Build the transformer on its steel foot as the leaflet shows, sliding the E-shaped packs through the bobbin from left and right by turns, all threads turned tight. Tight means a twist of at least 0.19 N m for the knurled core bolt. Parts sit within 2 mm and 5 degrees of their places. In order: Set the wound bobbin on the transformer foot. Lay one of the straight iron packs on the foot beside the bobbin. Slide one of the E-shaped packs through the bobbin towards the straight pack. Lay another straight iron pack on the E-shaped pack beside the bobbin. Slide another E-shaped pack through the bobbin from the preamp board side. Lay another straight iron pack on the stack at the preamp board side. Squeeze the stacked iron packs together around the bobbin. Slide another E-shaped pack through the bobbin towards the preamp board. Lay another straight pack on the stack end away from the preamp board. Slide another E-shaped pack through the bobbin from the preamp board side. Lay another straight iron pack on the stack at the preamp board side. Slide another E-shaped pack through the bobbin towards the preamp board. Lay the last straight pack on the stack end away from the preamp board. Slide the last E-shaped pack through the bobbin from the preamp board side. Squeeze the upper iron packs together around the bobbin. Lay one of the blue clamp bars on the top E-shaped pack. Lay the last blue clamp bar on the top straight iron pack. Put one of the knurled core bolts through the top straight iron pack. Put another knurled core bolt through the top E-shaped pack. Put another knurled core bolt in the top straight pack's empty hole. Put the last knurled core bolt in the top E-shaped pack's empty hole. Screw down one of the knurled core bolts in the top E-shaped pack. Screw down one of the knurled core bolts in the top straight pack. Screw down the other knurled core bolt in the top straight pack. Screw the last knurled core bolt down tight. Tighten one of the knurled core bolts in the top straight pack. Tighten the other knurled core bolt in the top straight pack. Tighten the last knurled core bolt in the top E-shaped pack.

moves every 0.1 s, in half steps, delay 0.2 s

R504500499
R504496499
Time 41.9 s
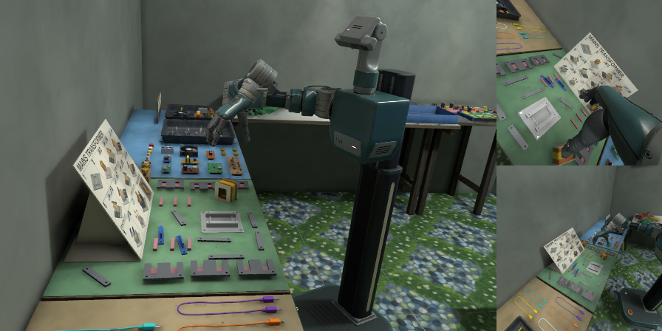C521 R491599561501600500413501450096t515488623i521606624m504606625r487607622l472604602e491581648

R504490499e499490503
R502480499e501482502
R502470499e499474503
R504462499e498466501
R504454499e500458500
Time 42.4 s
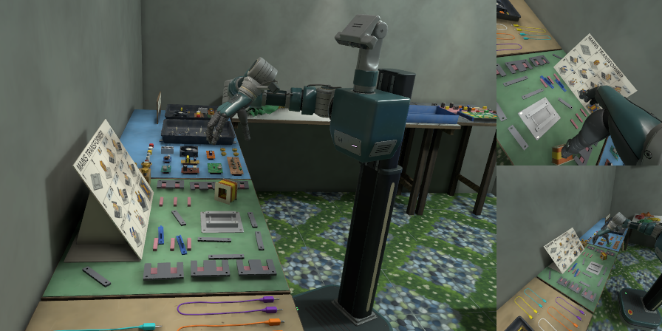C521 R491596561501600500413501450096t515488623i521606624m504606625r487607622l472604602e491578648

R504448499e500454500
R502450499e500456500
R502454499e501456502
R504462501e499464504
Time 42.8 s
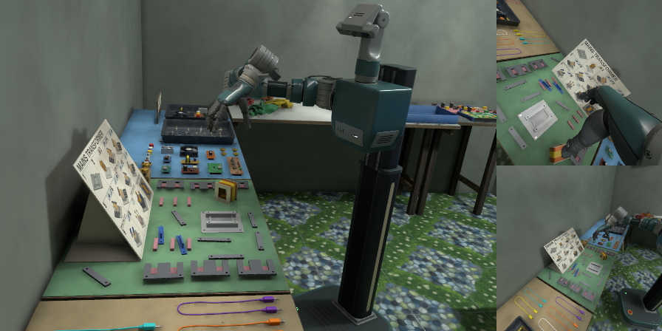C521 R491587561501600500413501450096t515488623i521606624m504606625r487607622l472604602e491569647

R504458501e501460502
R504460499e500462500
R504458499e500462500
R504456499e499460504
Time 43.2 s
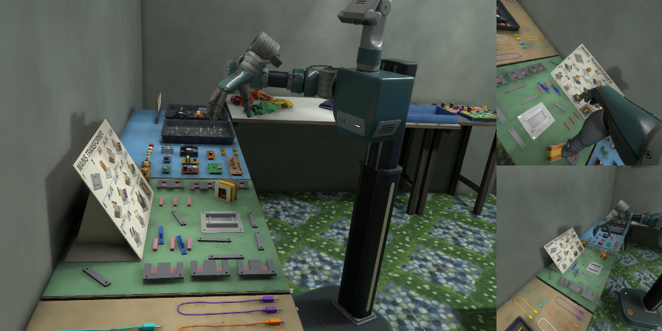C521 R491577561501600500413501450096t515488623i521606624m504606625r487607622l472604602e491560647

R502454499e501454502
R502458499e501456502
R504462499e499460503
R504456499e500458500
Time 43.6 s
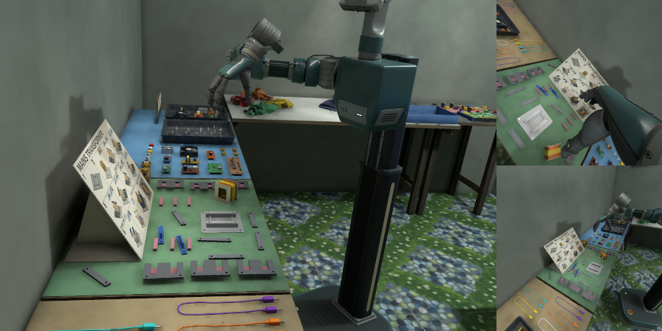C521 R491568561501600500413501450096t515488623i521606624m504606625r487607622l472604602e491551647

R504452499e500458500
R504454499e500456500
R504458501e499458504
R504456501e499458504
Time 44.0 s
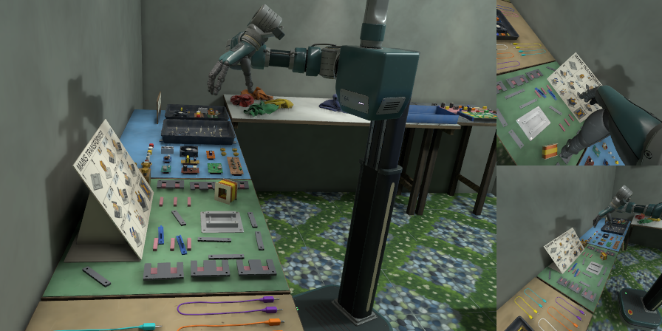C521 R491559561501600500413501450096t515488623i521606624m504606625r487607622l472604602e491542647

R504454499e499458504
R504454499e500458500
R504456499e500456500
R504454499e499458504
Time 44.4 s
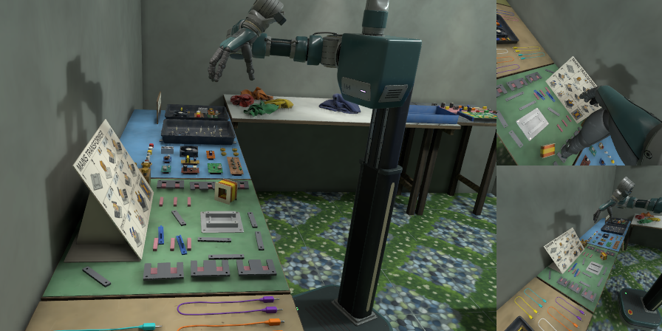C521 R491549561501600500413501450096t515488623i521606624m504606625r487607622l472604602e491532647

R502456499e499460504
R502464499e499462504
R504474499e499470504
R504484499e499482504
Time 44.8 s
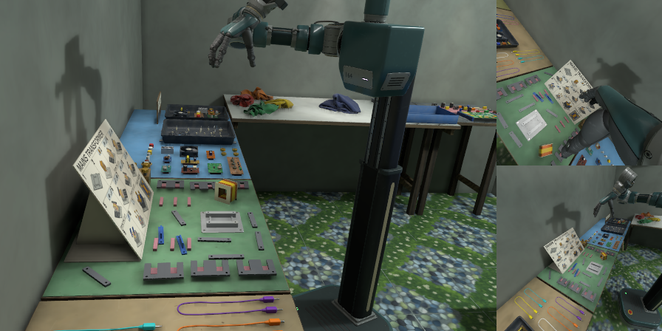C521 R491540561501600500413501450096t515488623i521606624m504606625r487607622l472604602e491523647

R504492499
hold
hold
B502502500
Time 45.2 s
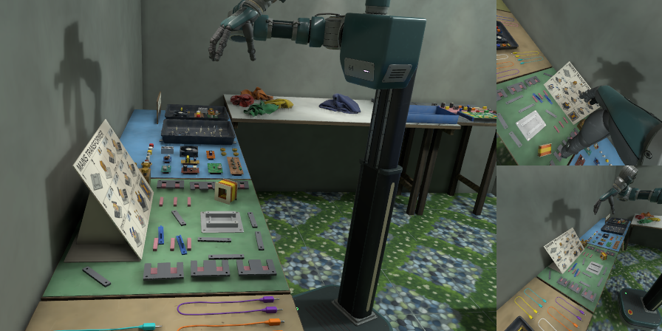C521 R491536561501600500413501450096t515488623i521606624m504606625r487607622l472604602e491518648

B506508500
B513518500
B520527499
B527535499
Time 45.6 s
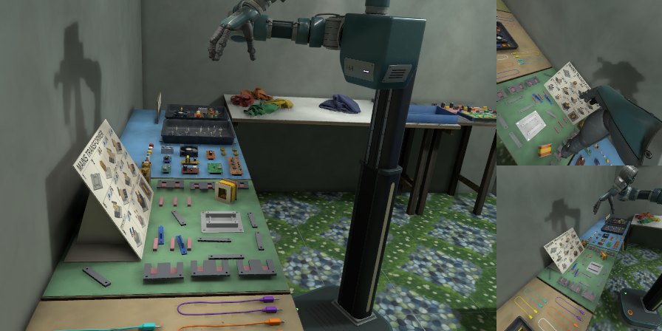C521 R490536561501600500413501450096t515488623i521606624m504606625r487607622l472604602e491518646

B532542499
B536547499
R503498503 B539551499
B540552499
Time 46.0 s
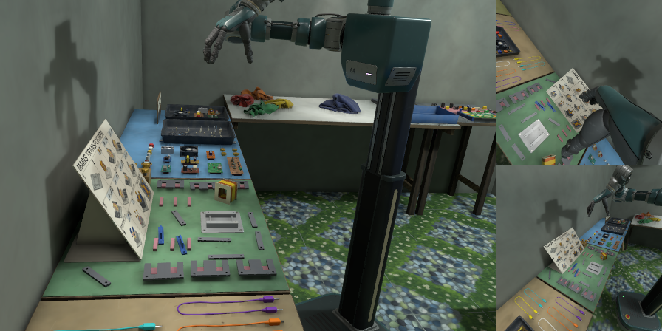C521 R488536542501600500413501450096t515488623i521606624m504606625r487607622l472604602e489518628

B540552499
B538551499
B536548499
B533544499
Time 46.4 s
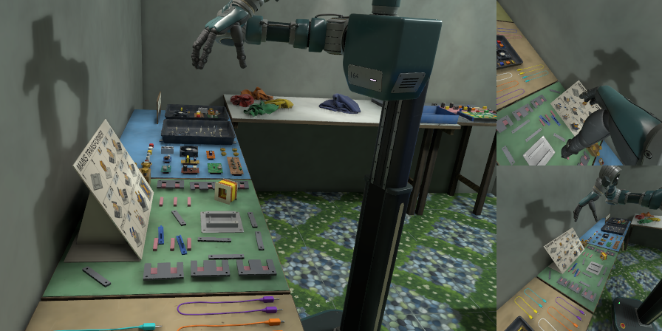C521 R484536515501600500413501451096t515488623i521606624m504606625r487607622l472604602e485518601

B529537499
B523530499
B516522500
B509513500
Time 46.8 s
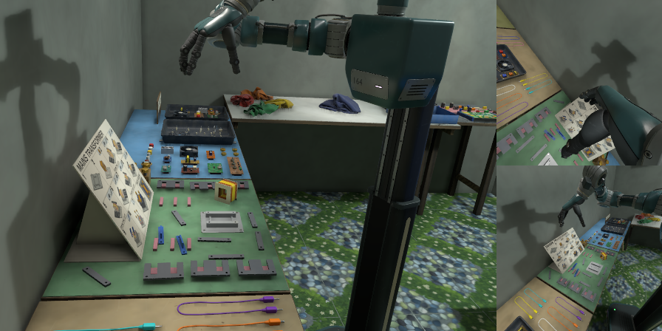C521 R480536491501600500413501451096t515488623i521606624m504606625r487607622l472604602e482518578

hold
hold
hold
hold
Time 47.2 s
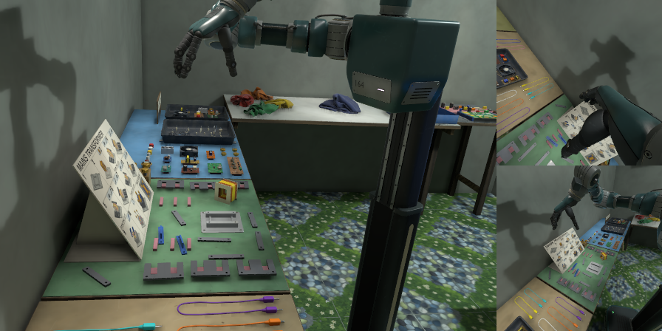C521 R479536483501600501413501451096t515488623i521606624m504606625r487607622l472604602e481518570

hold
hold
hold
hold
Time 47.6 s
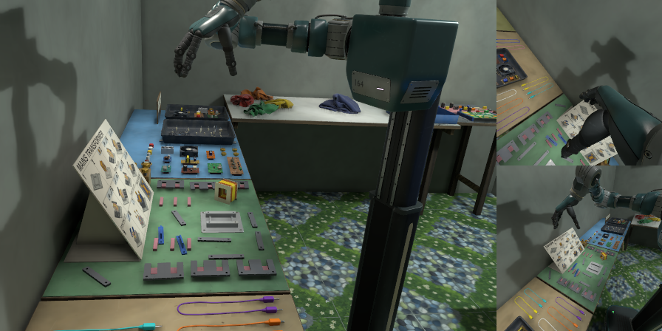C521 R479536484501600500413501451096t515488623i521606624m504606625r487607622l472604602e481518570

hold
hold
hold
hold
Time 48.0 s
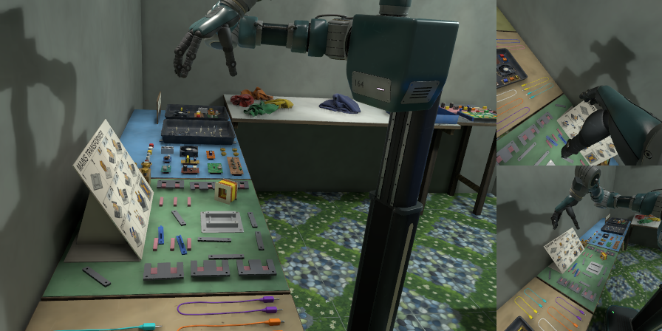C521 R479536484501600500413501451096t515488623i521606624m504606625r487607622l472604602e481518570

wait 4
R506498498
R508498497
hold
hold
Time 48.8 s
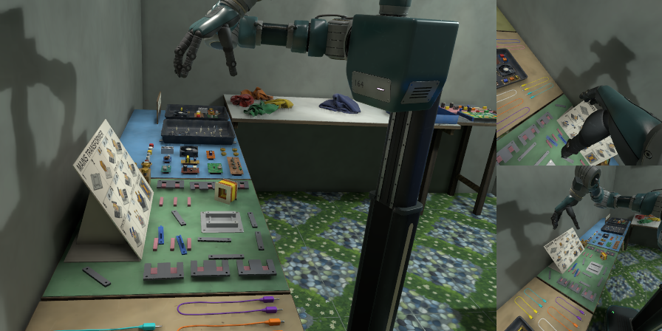C521 R479536484501600500413501451096t515488623i521606624m504606625r487607622l472604602e481518570

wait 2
R507504495499500496500
R514510491497500491500
R522516484493500486500
R530522476490500478500
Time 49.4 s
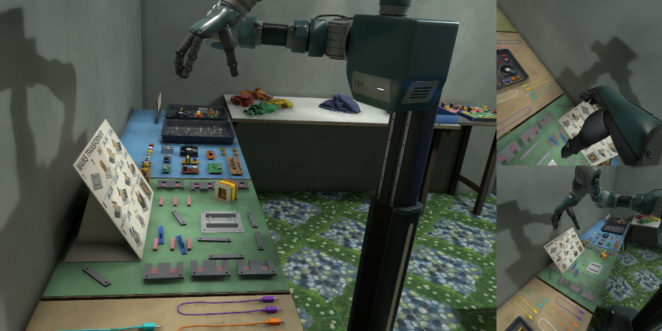C521 R480536483503600499413502451096t515488623i521606624m504606625r487607622l472604602e481518570

R538528471487500471500
R546532468484500463500
R555532463482502456500e504542499
R564530460479504448500e506544498
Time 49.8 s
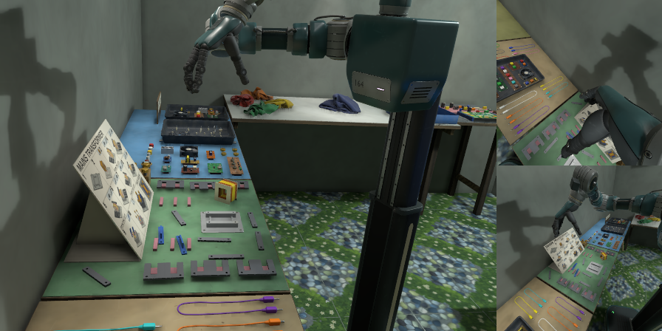C521 R488542477521597491414514450096t515488623i521606624m504606625r487607622l472604602e481523568

R570526458479508442500e508552493
R574520458480510433500e511564496
R575510456479514425500e515566499
R574498456480518416500
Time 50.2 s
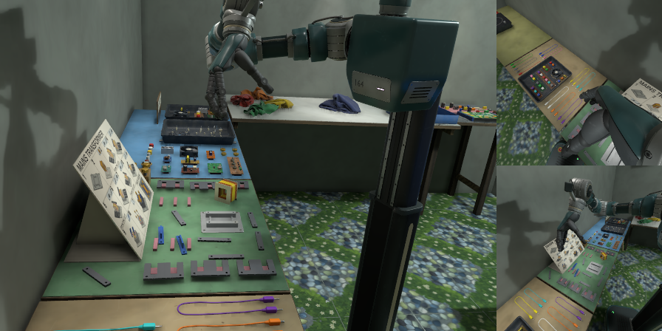C521 R500547470552582478421537450096t515488623i521606624m504606625r487607622l472604602e482533567

R566488459484520408500
R552476462487524398500
R535468466490526391500e538582505
R513464470494528385500e543582508
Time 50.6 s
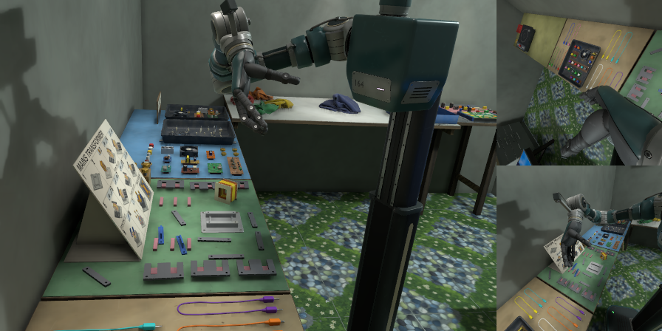C521 R518544459587525458455575451096t515488623i521606624m504606625r487607622l472604602e486548566

R490462472496530384500e548580510
R480464473497532393500e545566511
R475466477500532400500e540550515
R466472483500530400500e538544516
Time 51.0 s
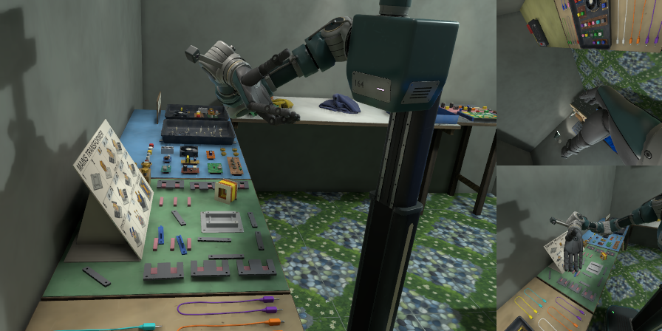C521 R517532451565453440517586451096t515488623i521606624m504606625r487607622l472604602e495566567

R454484489501528397500e538542518
R445502494500526396500e540542517
R439518503502526393500e543540518
R436536511501524391500e544540520
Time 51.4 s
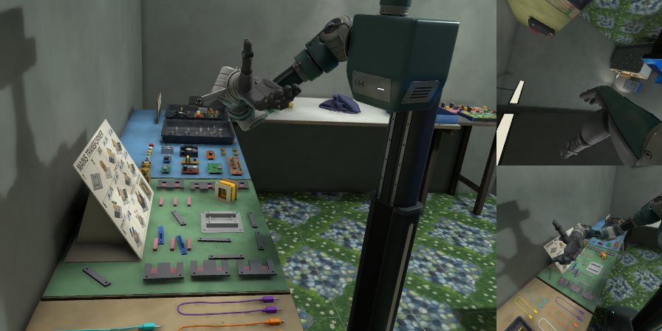C521 R506527448502427432561555443096t515488623i521606624m504606625r487607622l472604602e503576570

R436554517498524390500e545538520
R440574522498524390500
R449590529497524391500
R460602536495524393500e551530522
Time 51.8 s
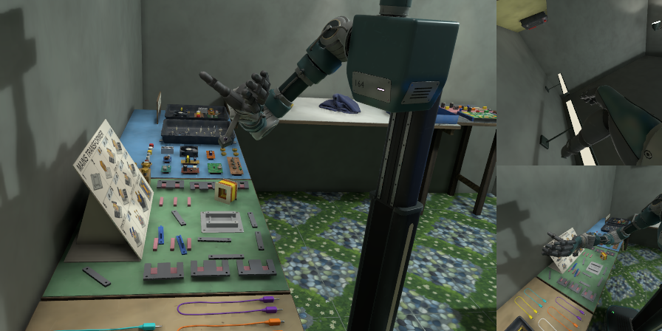C521 R488538451437454437572497431096t515488623i521606624m504606625r487607622l472604602e512584574

R474612541494526396500e547524523
R487620545495530400500e544522522
R503622550496532406500e545522520
R517622553497534410500e544518520
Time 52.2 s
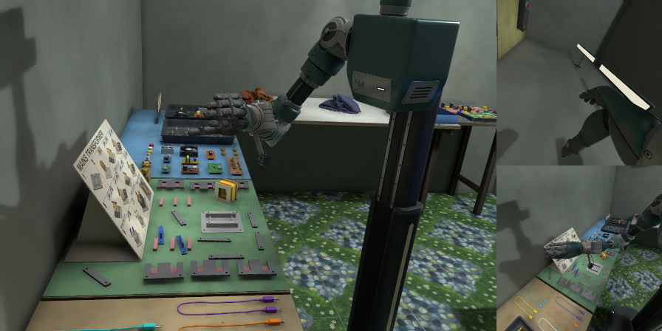C521 R479563460413515452535449421096t515488623i521606624m504606625r487607622l472604602e522590579

R529618556497534416500e544514520
R539606556500534423500e538512518
R548594555501536432500e534510517
R552582556503534437500e531508514
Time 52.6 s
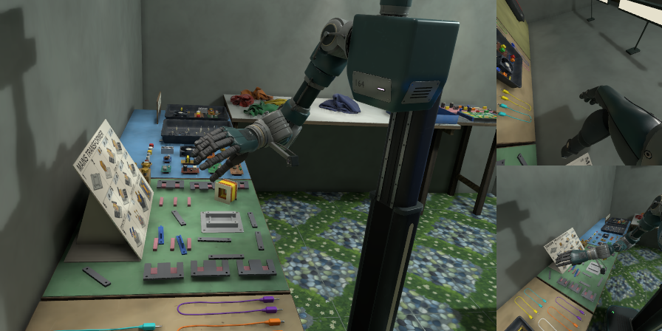C521 R484591472432567471477443421096t515488623i521606624m504606625r487607622l472604602e532594584

R556574554505534443500e529506515
R557564552506532451500e526504514
R556554548506530457500e524504513
R552546545507528461500e521502511
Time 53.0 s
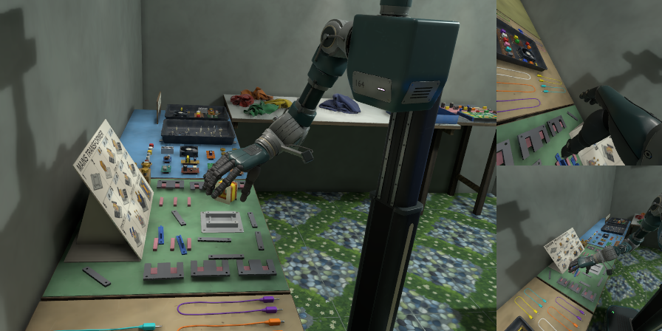C521 R496609485464592486436464432096t515488623i521606624m504606625r487607622l472604602e540596588

R548538540507524468500e518502508
R544530533508520474500e515502507
R538524529507518478500e513502506
R530516525507514483500e510500505
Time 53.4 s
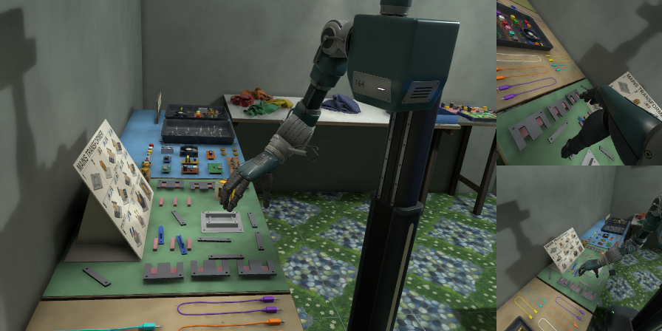C521 R508619495488599495417487445096t515488623i521606624m504606625r487607622l472604602e545596590

R524512519504510488500e506500506
R517508511504506492500e503500503
R510504505502504495500
hold
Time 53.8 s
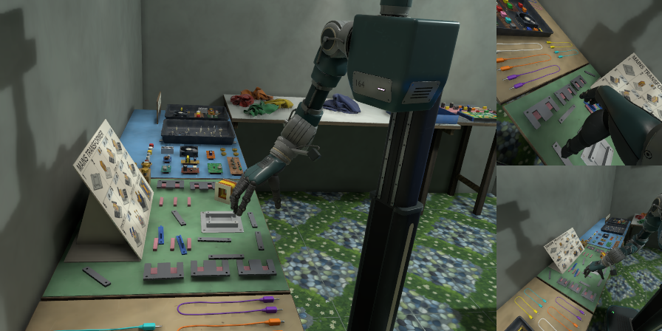C521 R514623500499600499412499453096t515488623i521606624m504606625r487607622l472604602e547597591

hold
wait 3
R499500498
hold
hold
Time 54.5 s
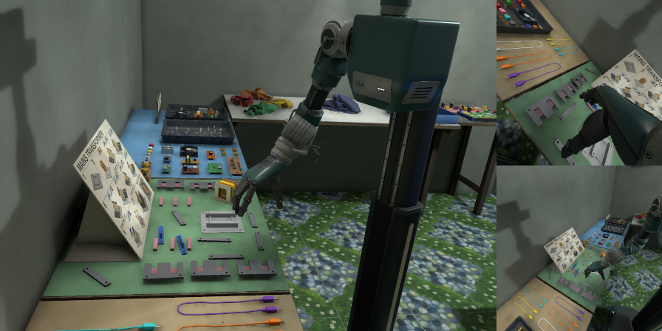C521 R515623501501600500411501454096t515488623i521606624m504606625r487607622l472604602e547597591

hold
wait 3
R500488517
R497474537500504500500
R494458560500506500500
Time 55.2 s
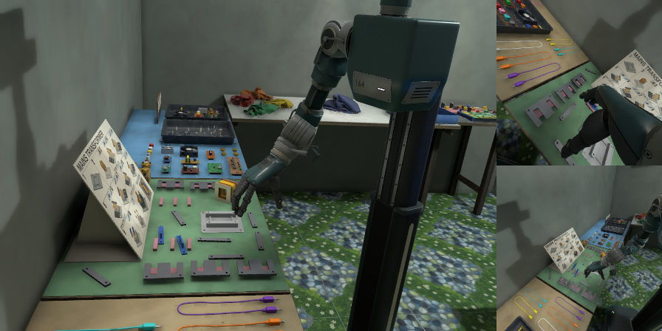C521 R515623500501600500411501454096t515488623i521606624m504606625r487607622l472604602e547597591

R492448573501508502500
R491442580501508502500e488458572
R494458560e489464557
R497482527500502500500
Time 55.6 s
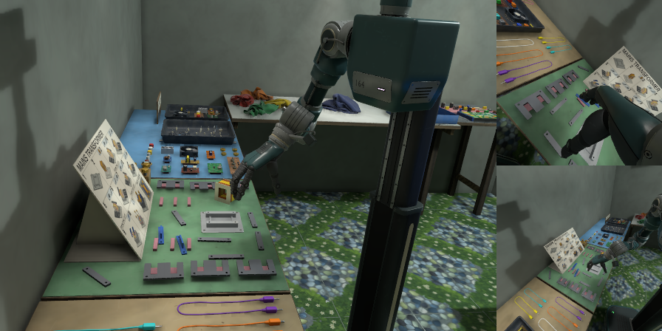C521 R513617510501600500410501457096t515488623i521606624m504606625r487607622l472604602e547593601

R501496502
hold
hold
R493510522500494500500t500502501i500498501m500497500r500497500l500498501
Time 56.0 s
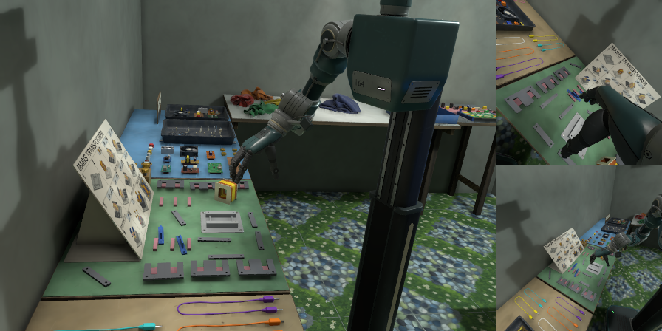C521 R512610520500600500408500460096t515488623i521606624m504606625r487607622l472604602e546588608

R485518546500486500500t500508501i500492501m500492500r500492500l500494503
R476528575501478502500t500511501i500489501m500488500r500488500l500492504
R470534594501474502500t500512500i500488500m500488500r500488500
R468534599500472500500t500503500i500499500m500499500r500494500l501495502
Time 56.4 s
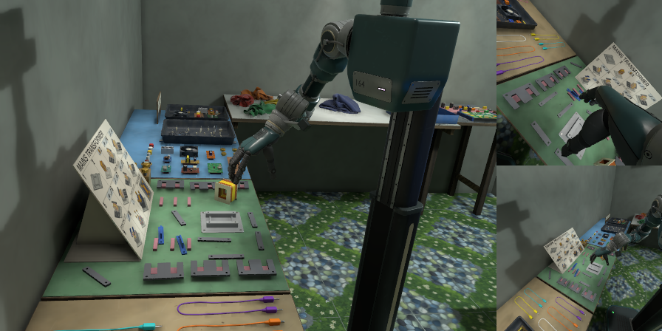C521 R510612525501600500410500456096t515491624i521602625m504603625r488603622l472602604e545582616

R468532593500472500500t500512501i500494501m500497500r500494500l501494503e455322582
R472528576500476500500t500504500i500497500m500497500r500498500e444340546
R479522559500480500500m500495500r500497500e449374518
R483518547500484500500i500498499m500496500r500499500e473418508
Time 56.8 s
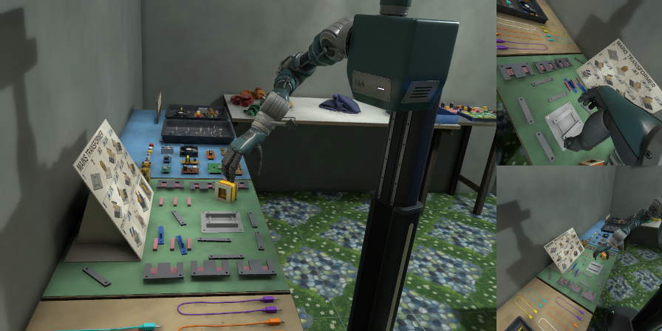C521 R503619546500600500421500439076t515502625i521593626m504594625r488591622l473594607e539549639

R487518545500484500500t500512500i500496500m500497500e506456511
R486520550500484500500t501524498i500490500m500494499e531482516
R484520557503486501500t500497500i500501500m500499500e558510519
R481520560503486501500m500501500e566524517
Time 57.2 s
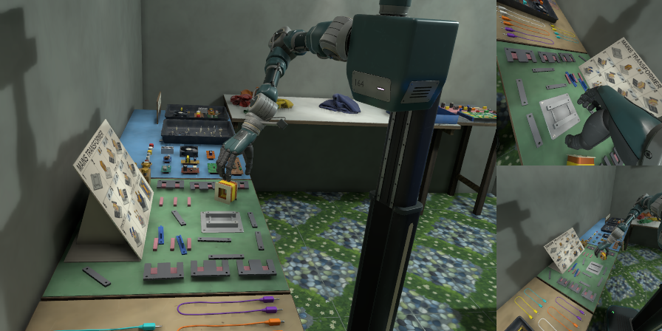C521 R498624557501600500430500429065t515508624i521587625m504589625r488589622l473591609e534530642

R483522557501484502500e558522513
R481522558501482502500e541514508
R481522558502482499500e525510504
R481522558502482499500e511504502
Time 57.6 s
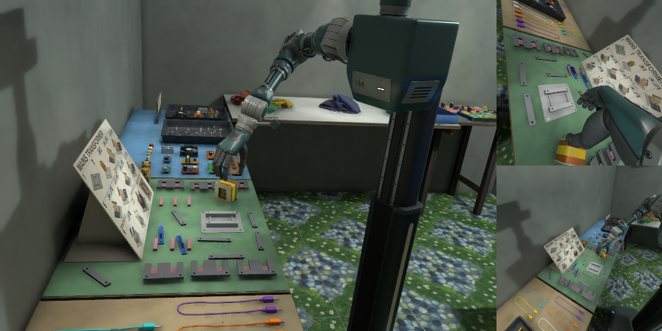C521 R494628570501600500439501421066t515507625i521588625m504587625r488589622l473591609e546533645

R481520554501484502500e515516499
R485518546501486502500e529532498
R492512531500490500500e532542495
R498506513500494500500
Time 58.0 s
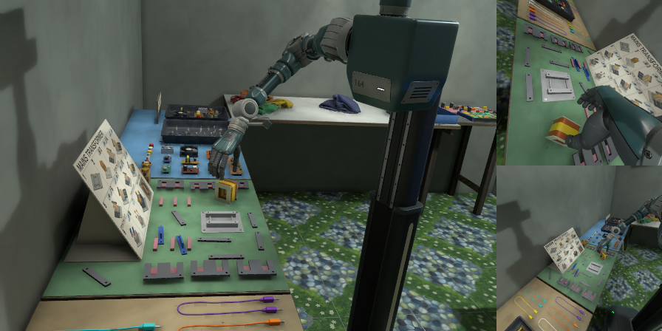C521 R490633583500600500449500414067t515505624i521588625m504588625r488589622l473591609e550535646

hold
hold
hold
hold
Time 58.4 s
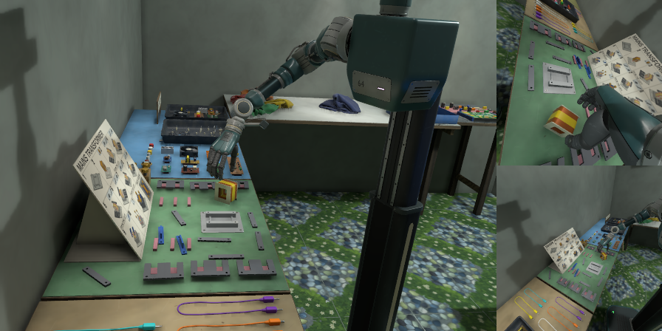C521 R488635587500600500453500412068t515505624i521588625m504588625r488589622l473591609e555541645

R509512495e513522495
R516526492499500498500e520538491
R516534492e516538490
R511534494e505530490
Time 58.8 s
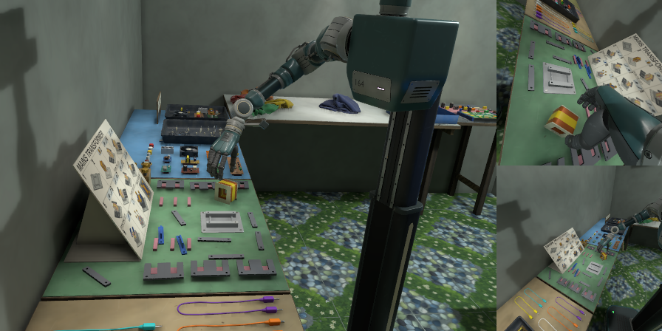C521 R489636587500600500453500412068t515505624i521588625m504588625r488589622l473591609e555542645

R505530496e501524491
R501524497e499520492
R501512497e502514495
hold
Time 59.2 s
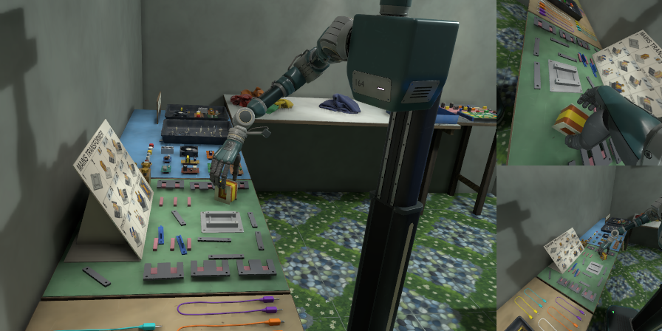C521 R491643586501600500453500412068t515505624i521588625m504588625r488589622l473591609e557548643

hold
Rt500503500i500497500m500497500r500497500l500496501
R501500497t500508500i500492500m500492500r500492500l500491501
Rt500512500i500488500m500488500r500488500l500488500
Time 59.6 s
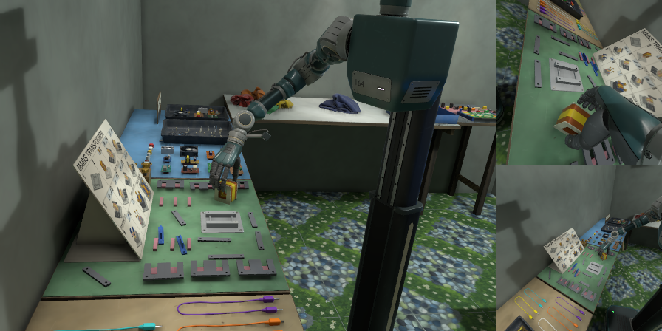C521 R491645586501600500453500412067t515505624i521588625m504588625r488589622l473590609e557550642

Rt500511500i500488500m500488500r500488500l500490499
Rt500510500i500495500m500495500r500495500l500498499
Rt500503500i500501500m500501500r500495500l500497500
Rt500508498i500495499m500498499r500499500l500496500
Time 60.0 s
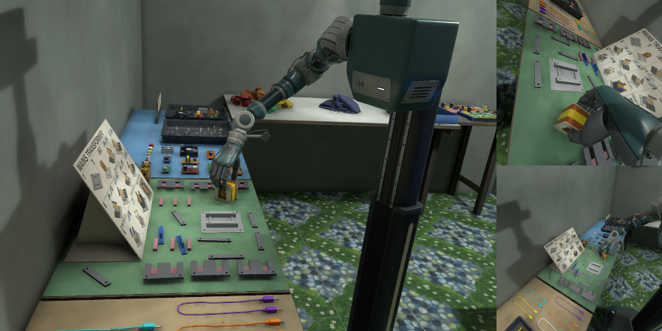C521 R491645586501600500453500412044t515517625i521576626m504576625r488576622l473577609e557550642

Rt501518496i500488498m500494498r500497499
Rt502527493i500483497m500491498r500496499
hold
Rt501528493i499483497m500490498l500498500
hold
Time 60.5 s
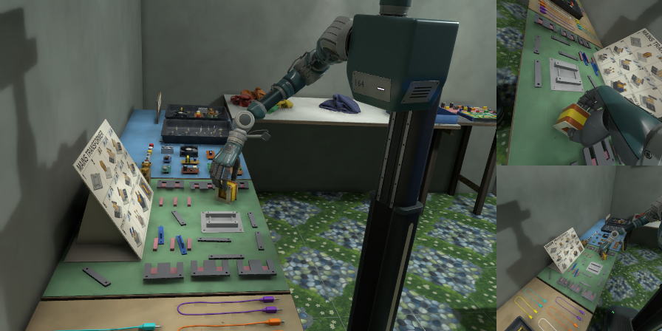C521 R491645586501600500453500412041t516519624i521575625m504575625r487575621l473573609e557550642

hold
R501476496t501527493i500484497m501491498
R502454487500494500500t501525494i500485497m501492498
R500446453496478501500t501524494i500486497
R502448418494462502500t500522495i500487497m500493498
